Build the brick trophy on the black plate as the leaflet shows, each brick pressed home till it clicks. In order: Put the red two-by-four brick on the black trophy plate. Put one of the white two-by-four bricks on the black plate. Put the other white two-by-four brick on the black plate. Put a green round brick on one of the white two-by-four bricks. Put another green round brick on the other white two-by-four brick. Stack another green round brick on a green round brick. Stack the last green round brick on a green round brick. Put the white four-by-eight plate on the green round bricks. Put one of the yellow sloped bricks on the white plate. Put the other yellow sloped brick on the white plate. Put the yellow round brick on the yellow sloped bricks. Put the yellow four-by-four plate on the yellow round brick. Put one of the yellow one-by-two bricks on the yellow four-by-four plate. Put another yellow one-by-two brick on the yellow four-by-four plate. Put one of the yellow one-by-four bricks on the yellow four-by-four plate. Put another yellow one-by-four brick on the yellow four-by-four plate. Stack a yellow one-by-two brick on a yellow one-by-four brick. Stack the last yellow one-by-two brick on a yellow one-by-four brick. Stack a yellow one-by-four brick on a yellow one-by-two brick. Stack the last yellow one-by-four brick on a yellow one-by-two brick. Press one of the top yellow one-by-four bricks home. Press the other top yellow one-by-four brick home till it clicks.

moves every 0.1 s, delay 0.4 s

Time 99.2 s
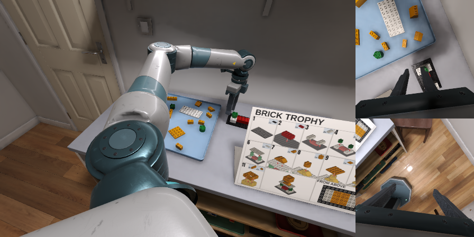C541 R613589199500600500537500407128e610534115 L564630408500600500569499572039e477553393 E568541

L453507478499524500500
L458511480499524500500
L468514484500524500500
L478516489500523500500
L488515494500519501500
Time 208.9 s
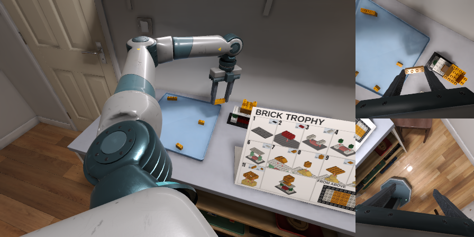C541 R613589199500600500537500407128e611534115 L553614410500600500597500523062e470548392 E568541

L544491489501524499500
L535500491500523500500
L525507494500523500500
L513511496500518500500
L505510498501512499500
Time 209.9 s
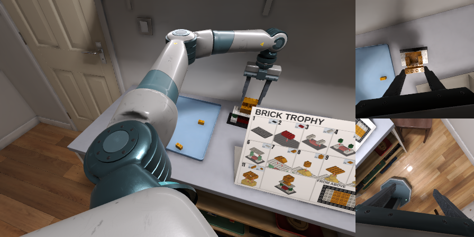C541 R613589199500600500537500407128e610534115 L585610402500600500591500459062e501544390 E568541

L500503499
L500506499
L499510499e505502500
L499511499e504502500
L499510500e503500499
L500508500500500500500e505501499
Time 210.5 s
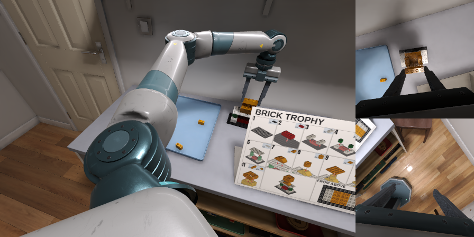C541 R613589199500600500537500407128e610534115 L586611402500600501591500458062e501545390 E568541

L500505500e504502499
L500503499e504504500
L499504499e504505500
L499504499e503504500
L499505499e503501499
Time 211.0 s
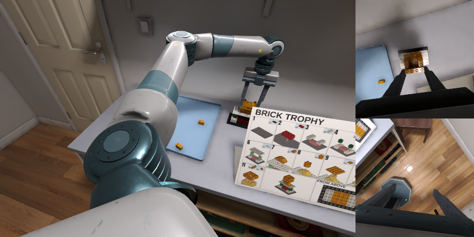C541 R613589199500600500537500407128e610534115 L586615403500600500591500458062e501545390 E568541

L499506499e503501499
Le504504500
hold
hold
hold
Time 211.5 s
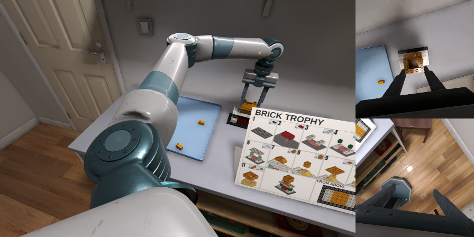C541 R613589199500600500537500407128e611535115 L586616403500600501591500458062e502545390 E568541

hold
hold
L499502500
L499499500
L499495500
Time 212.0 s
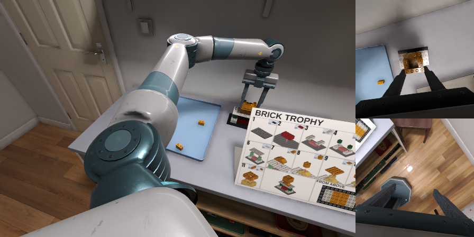C541 R613590199500600500537500407128e611535115 L586617403500600501591501458062e502547390 E568541

L499492500
L498491499
hold
L499498499
L500501499
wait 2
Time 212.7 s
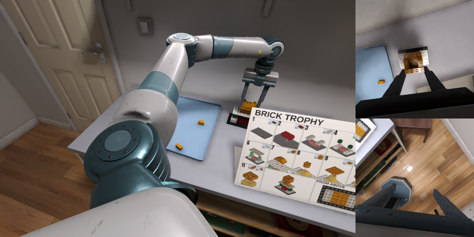C541 R613590199500600500537500407128e610535115 L586615403500600500591500458062e501546390 E568541

hold
hold
L499499500
L499500501
L499501501
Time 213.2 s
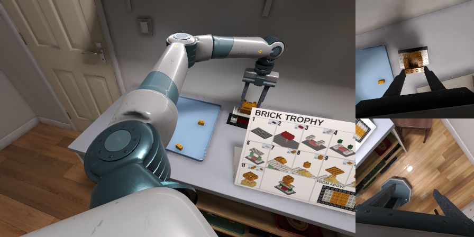C541 R613590199500600500537500407128e610535115 L586616402500600500591500458062e501546390 E568541

L499502500
L499503499
L499503499
L499504499
L499504499
L499504499
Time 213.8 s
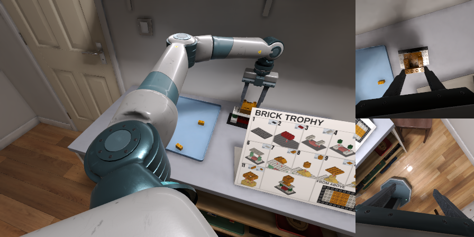C541 R613590199500600500537500407128e610535115 L586616403500600500591500458062e501547390 E568541

L499505499
hold
hold
hold
hold
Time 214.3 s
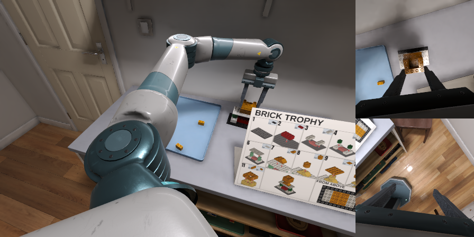C541 R613590199500600500537500407128e611535115 L586617403500600501591500458062e501547390 E568541

L499503499
L499504499
L499505499
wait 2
L499503499
L499501499
L499500499
L499500499499500500510
L499500499499500500509
hold
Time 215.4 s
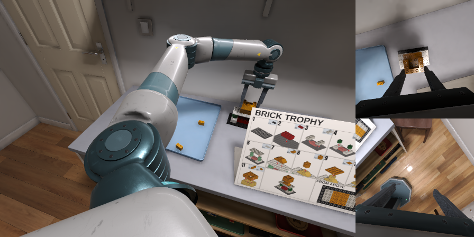C541 R613590199500600500537500407128e611535115 L586618403500600501591500458062e501547390 E568541

hold
L499497499
L499489499
L498481499
L490477497500501500500
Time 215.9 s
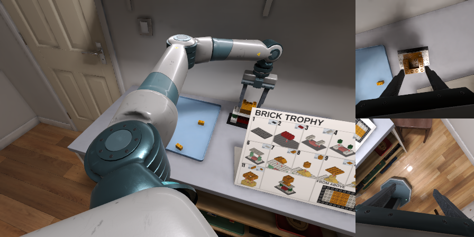C541 R613590199500600500537500407128e610535115 L586618403500600500591500458071e501548390 E568541

L478479495
L462487492500502500500e467497505
L449496489500502500500e452500505
L440505487500502500500
L436509486500502500460
